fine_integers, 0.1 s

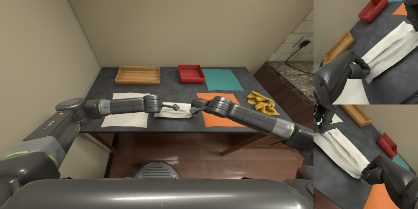R 416 -223 55, 0 1 -100, 99 17 1, 0, tips 15 39 125, 21 50 125, 6 49 126, -13 47 122, -28 49 109. L 428 -14 57, 0 0 -100, -98 17 0, 0, tips 15 -41 125, 21 -51 126, 8 -49 126, -13 -47 122, -27 -49 109. Base. Head 0 53. Camera 68 -2 593, 60 0 -80, 0 -100 0
41561,-22260,5541,-20208,-24052,-108,0,1481,3878,12525,2112,4990,12550,627,4926,12609,-1255,4715,12201,-2803,4931,10928,42798,-1443,5729,20197,-24056,-65,0,1491,-4052,12539,2111,-5139,12595,777,-4852,12605,-1268,-4668,12198,-2722,-4882,10945,0,0,0,5,9182

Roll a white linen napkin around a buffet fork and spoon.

41686,-22264,5754,-20209,-24053,-104,34,1960,7680,10465,1880,2869,11535,483,3720,11976,-1253,4788,12197,-2777,4986,10924,42853,-1459,5791,20203,-24058,-56,0,1978,-7845,10562,1887,-2961,11590,458,-3748,12005,-1267,-4749,12197,-2707,-4929,10909,9,7,-1,5,9173
